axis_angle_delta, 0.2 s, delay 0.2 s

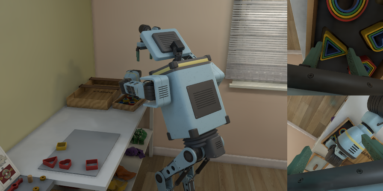R 431 20 411, 0 0 -100, 0 100 0, 110. L 590 -23 42, 0 0 -100, 87 49 0, 54. Base. Camera -1098 1235 841, 74 -58 -35, -62 -79 1

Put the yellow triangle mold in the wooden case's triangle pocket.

right position: 0.0 0.0 0.0
left position: 0.0 0.0 0.0; rotation: -0.42 0.91 0.09 0.1; gripper: 6.9
